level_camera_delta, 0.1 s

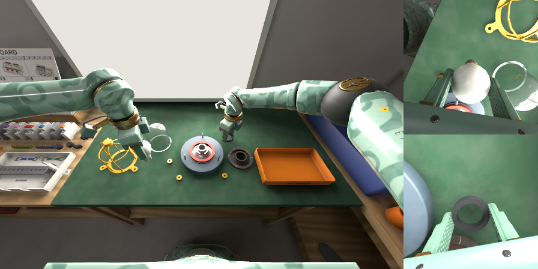R 128 493 423, 2 100 2, 64 -3 77, 53. L -197 366 259, -1 100 0, -34 0 94, 53. Base. Head 0 49. Camera 526, 0 75 66, 100 0 0

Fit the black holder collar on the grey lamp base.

R472467481499501501490 L500500500500500500494 B500500500
